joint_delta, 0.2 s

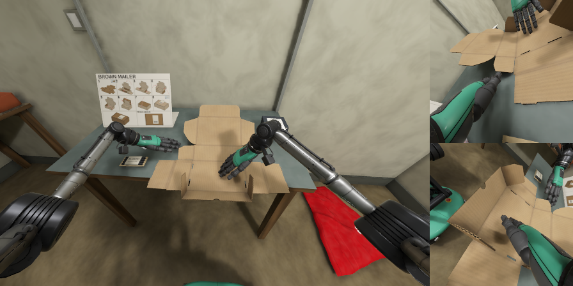R joints 53 29 -48 89 64 -89 -43, 500 -103 823, -1 -31 -95, 8 95 -31, 30, tips 56 104 74, 27 144 97, 5 154 102, -18 145 97, -40 123 85. L joints 51 32 -21 52 77 -74 -70, 616 295 792, 5 -9 -99, -49 86 -10, 28, tips 55 -104 75, 26 -140 101, 4 -154 102, -18 -145 97, -40 -121 88. Torso joints 238. Base. Camera 144 4 1298, 75 4 -66, 4 -100 -1

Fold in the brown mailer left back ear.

R510489480483482483506485t500500500i501500499m500487513r500500500l500500500 L498498499504499502501501t500500500i500497496m500500500r500501501l499498497 B500500500
